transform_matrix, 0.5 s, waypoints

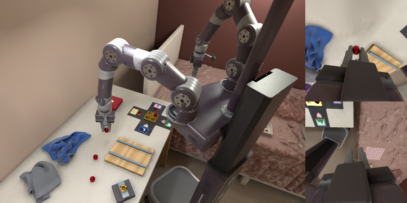R 345 -238 1036, 0 0 -100, 66 -75 0, 20. L 394 377 842, 0 1 -100, -61 -80 -1, 23. Base. Camera -305 694 1676, 57 -52 -63, -62 -78 9
right matrix: 0.748 0.664 -0.004 0.345 0.664 -0.748 0.000 -0.238 -0.003 -0.003 -1.000 1.036; gripper: 0.020
left matrix: 0.796 -0.605 0.002 0.394 -0.605 -0.796 0.009 0.377 -0.004 -0.009 -1.000 0.842; gripper: 0.023
base: 0.000 0.000 0.000

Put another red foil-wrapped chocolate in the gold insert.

right matrix: 0.748 0.664 -0.004 0.346 0.664 -0.748 0.001 -0.238 -0.003 -0.003 -1.000 1.036
left matrix: 0.632 -0.775 -0.002 0.406 -0.775 -0.632 0.003 0.185 -0.004 0.000 -1.000 0.841
